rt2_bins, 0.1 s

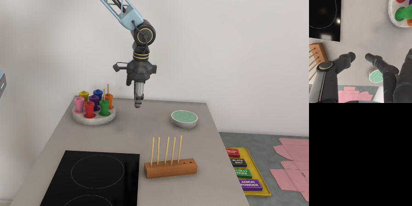R 695 5 204, -1 9 -100, 13 99 8, 25, tips 0 -25 176, 30 123 159, 0 23 178, -30 125 157. Camera 452 -1009 687, 27 86 -43, 96 -27 7

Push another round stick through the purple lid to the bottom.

0 137 112 128 128 128 128 214 128 128 128 128 128 128 128 128 128 128 128 128
